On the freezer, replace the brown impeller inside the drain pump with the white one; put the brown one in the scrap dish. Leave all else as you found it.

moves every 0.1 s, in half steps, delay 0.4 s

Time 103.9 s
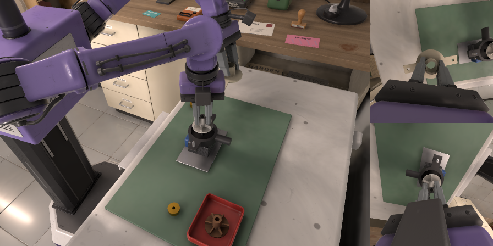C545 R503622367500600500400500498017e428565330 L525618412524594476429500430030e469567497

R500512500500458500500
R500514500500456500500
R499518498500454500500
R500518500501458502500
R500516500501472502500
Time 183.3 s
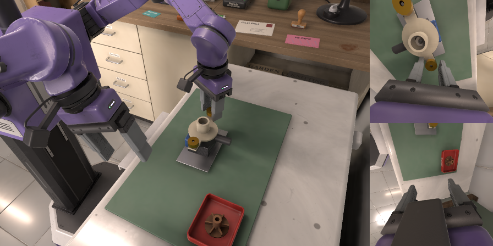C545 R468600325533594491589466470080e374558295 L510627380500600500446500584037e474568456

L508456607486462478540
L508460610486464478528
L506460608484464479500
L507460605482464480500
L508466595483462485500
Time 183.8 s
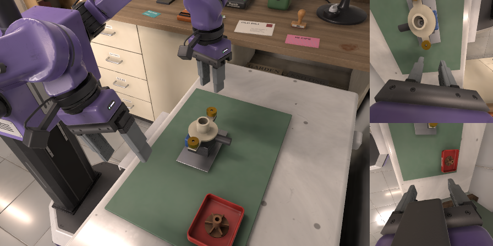C545 R468600325533594491589466470080e374558295 L511611391509600496431509571052e471560470

L506472582483462489500
L504482550488474493500
L503492522
hold
hold
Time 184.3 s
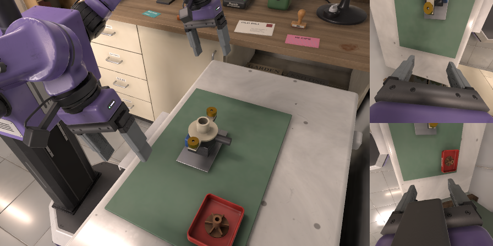C545 R468600325533594491589466470080e374558295 L512602415527595487417530546080e464560499

hold
hold
hold
hold
hold
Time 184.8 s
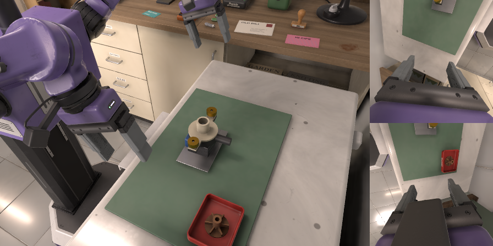C545 R468600325533594491589466470080e374558295 L513600422531594486413534535080e461562505

hold
hold
hold
hold
hold
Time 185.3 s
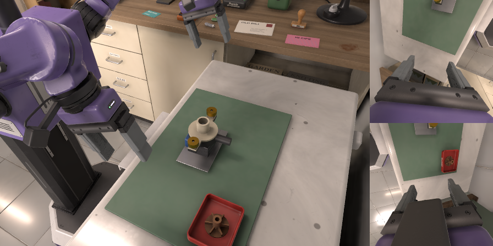C545 R468600325533594491589466470080e374558295 L513600422531594486413534535080e461562505

hold
hold
hold
hold
hold
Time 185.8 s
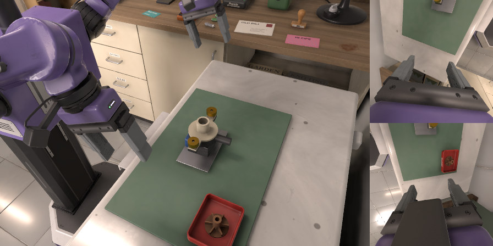C545 R468600325533594491589466470080e374558295 L513600422531594486413534535080e461562505

done
